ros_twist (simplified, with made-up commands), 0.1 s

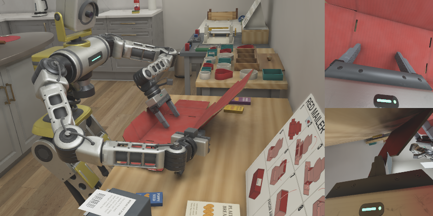R 550 -181 79, 21 97 -15, -98 21 0, 0. L 397 31 20, 56 -10 -82, -17 -99 0, 99. Base. Camera 678 -1076 570, -25 88 -40, 97 25 -5

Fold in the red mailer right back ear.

right_twist: {linear: {x: -0.155, y: 0.023, z: 0.088}, angular: {x: 0.05, y: 0.06, z: 0.49}}
right_gripper: {position: 0.000}
left_twist: {linear: {x: 0.000, y: 0.000, z: 0.000}, angular: {x: 0.00, y: 0.00, z: 0.00}}
left_gripper: {position: 0.100}
cmd_vel: {linear: {x: 0.000, y: 0.000}, angular: {z: 0.00}}
